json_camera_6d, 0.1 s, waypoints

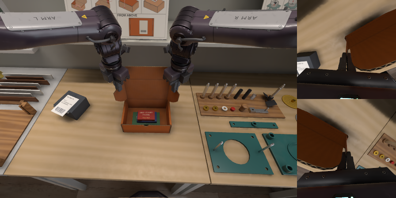R 114 -45 615, 0 60 80, 84 -44 33, 2. L -130 -49 619, 0 60 80, 81 47 -35, 2. Base. Head 0 51. Camera 649, 0 -63 -78
{"right": {"position": [0.114, -0.045, 0.615], "rotation": [-0.548, -0.668, 0.502, 0.836, -0.440, 0.328], "gripper": 0.002}, "left": {"position": [-0.130, -0.049, 0.619], "rotation": [0.584, -0.652, 0.484, 0.812, 0.467, -0.350], "gripper": 0.002}, "base": [0.000, 0.000, 0.000], "head": [0.002, 0.889]}

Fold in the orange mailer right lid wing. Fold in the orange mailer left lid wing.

{"right": {"position": [0.102, -0.034, 0.613], "rotation": [-0.209, -0.803, 0.558, 0.978, -0.173, 0.118], "gripper": 0.000}, "left": {"position": [-0.119, -0.038, 0.616], "rotation": [0.253, -0.793, 0.555, 0.967, 0.203, -0.151], "gripper": 0.000}, "base": [0.000, 0.000, 0.000], "head": [0.004, 0.891]}
